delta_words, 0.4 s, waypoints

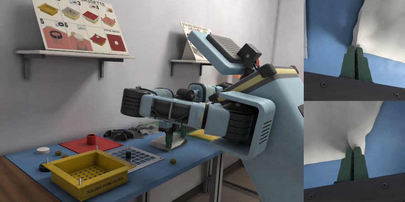R 177 361 1251, 1 100 1, 67 -1 74, 2. L 95 380 1134, 0 100 -1, 66 1 75, 2. Base. Camera 410, 1 15 99, 100 -4 0

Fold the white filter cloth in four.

R left 13 down 7 near 14 tipaway 0 close 2 L left 13 down 1 near 14 close 2 B500500500
